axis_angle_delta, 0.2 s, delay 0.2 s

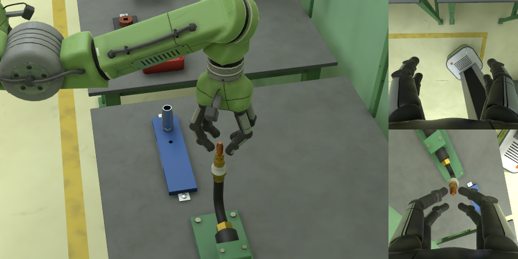R 484 -595 220, 0 0 -100, -43 90 0, 19, tips 18 -17 147, 18 18 147, -18 17 146, -18 -17 146. L 382 -74 186, 1 -2 -100, -64 -77 1, 126, tips 18 74 147, 18 -74 147, -18 -74 147, -18 74 147. Base. Camera -165 -1101 979, 56 49 -67, 66 -75 0

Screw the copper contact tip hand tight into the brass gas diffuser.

right position: -0.6 0.7 0.0; rotation: 0.02 0.01 1.00 29.9; gripper: 0.2; thumb: 0.0 0.8 0.0; index: 0.0 -0.8 0.0; middle: 0.0 -0.8 0.0; ring: 0.0 0.8 0.0
left position: 0.0 0.0 0.0
base: 0.0 0.0 0.0
